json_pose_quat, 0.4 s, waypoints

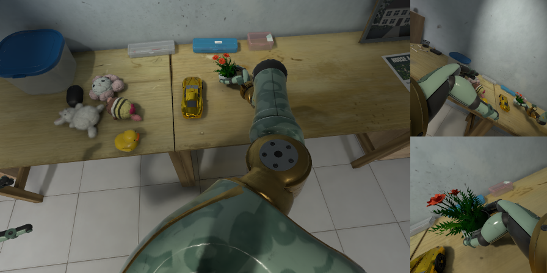R 382 -543 807, 91 11 -40, 12 -99 -1, 59, tips 12 5 105, 18 77 106, 3 76 105. L 380 105 1037, -17 -95 -26, -98 18 -3, 81, tips 12 11 103, 17 -89 104, 4 -89 105. Camera 95 -52 1398, 28 -36 -89, -78 -63 0
{"right": {"position": [0.382, -0.543, 0.807], "rotation": [0.036, -0.836, -0.047, -0.545], "gripper": 0.059, "thumb": [0.012, 0.005, 0.105], "index": [0.018, 0.077, 0.106], "middle": [0.003, 0.076, 0.105]}, "left": {"position": [0.380, 0.105, 1.037], "rotation": [0.460, 0.499, -0.617, 0.399], "gripper": 0.081, "thumb": [0.012, 0.011, 0.103], "index": [0.017, -0.089, 0.104], "middle": [0.004, -0.089, 0.105]}}

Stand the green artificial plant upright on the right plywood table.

{"right": {"position": [0.383, -0.547, 0.795], "rotation": [0.032, -0.839, -0.045, -0.541], "gripper": 0.044, "thumb": [0.014, 0.038, 0.099], "index": [0.017, 0.056, 0.104], "middle": [0.004, 0.064, 0.104]}, "left": {"rotation": [0.460, 0.498, -0.617, 0.399]}}
